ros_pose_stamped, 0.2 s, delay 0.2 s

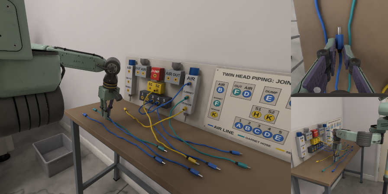R 560 191 50, 1 20 -98, 100 -3 0, 13. Base. Camera 166 -353 353, 76 58 -29, 63 -77 8
pose: {position: {x: 0.5598, y: 0.1907, z: 0.0500}, orientation: {x: -0.713, y: -0.694, z: -0.072, w: 0.068}}
gripper: {position: 0.0135}
base: {forward: 0.0000, left: 0.0000, turn_left: 0.000}

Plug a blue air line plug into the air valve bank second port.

pose: {position: {x: 0.6023, y: 0.1712, z: 0.1168}, orientation: {x: -0.830, y: -0.549, z: -0.085, w: 0.054}}
gripper: {position: 0.0000}
base: {forward: 0.0001, left: 0.0000, turn_left: 0.000}
